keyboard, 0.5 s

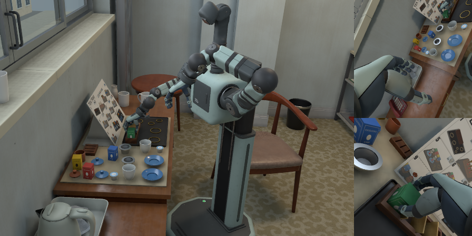R -226 976 1895, -2 100 -2, -100 -2 -1, 39, tips 14 14 104, 20 65 105, 5 65 105, -8 36 47. L 37 570 1352, 17 98 -6, 92 -18 -35, 70, tips 13 2 105, 17 -81 105, 3 -81 105, -11 -81 102. Base. Camera 1678, 2 42 91, 100 -4 0

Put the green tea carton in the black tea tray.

R> f4 z2 thumb 0 -9 1 index 0 5 0 middle 0 6 1
